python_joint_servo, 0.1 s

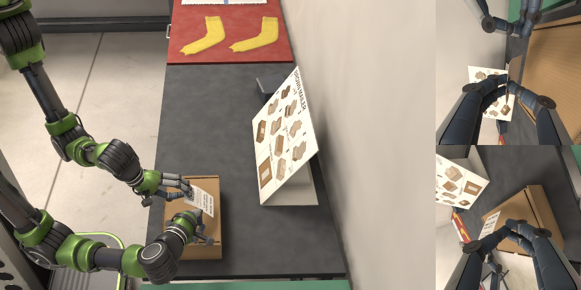R joints 23 15 99 81 -90 114, 597 -220 154, 29 60 -74, -32 -67 -67, 0, tips 0 -4 145, 12 4 147, -12 4 146. L joints -48 19 105 -20 -106 39, 563 -128 182, 91 0 -41, -41 1 -91, 0, tips 0 5 143, 12 -6 146, -12 -6 146. Torso joints 577. Base. Camera 634 -901 1151, 2 70 -71, 100 -4 -1
right.servo_j([0.397, 0.265, 1.731, 1.421, -1.577, 1.995])
right.gripper.move(0.000)
right.move_thumb(0.000, -0.004, 0.145)
right.move_index(0.012, 0.004, 0.147)
right.move_middle(-0.012, 0.004, 0.146)
left.servo_j([-0.846, 0.336, 1.837, -0.345, -1.848, 0.689])
left.gripper.move(0.000)
left.move_thumb(0.000, 0.005, 0.143)
left.move_index(0.012, -0.006, 0.146)
left.move_middle(-0.012, -0.006, 0.146)
torso.move(0.577)
base.move(0.000, 0.000, 0.000)

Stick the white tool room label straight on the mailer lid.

right.move_thumb(0.000, -0.004, 0.144)
right.move_index(0.012, 0.002, 0.146)
right.move_middle(-0.012, 0.002, 0.145)
left.servo_j([-0.856, 0.339, 1.826, -0.341, -1.843, 0.697])
left.move_thumb(0.000, -0.013, 0.133)
left.move_index(0.012, 0.012, 0.136)
left.move_middle(-0.012, 0.014, 0.135)
